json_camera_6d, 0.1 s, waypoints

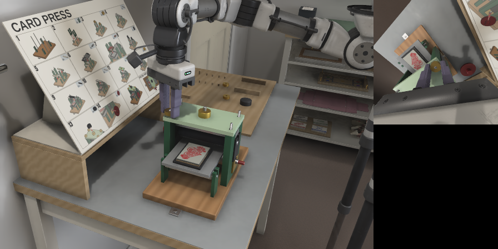R -39 -35 820, -3 88 48, -68 -37 63, 25. Base. Camera 550, 4 -87 -48
{"arm": {"position": [-0.039, -0.035, 0.820], "rotation": [-0.733, 0.307, -0.607, -0.679, -0.371, 0.633], "gripper": 0.025}, "base": [0.000, 0.000, 0.000]}

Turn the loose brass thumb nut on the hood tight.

{"arm": {"position": [-0.040, -0.035, 0.819], "rotation": [-0.984, -0.115, 0.138, 0.176, -0.465, 0.867], "gripper": 0.012}, "base": [0.000, 0.000, 0.000]}
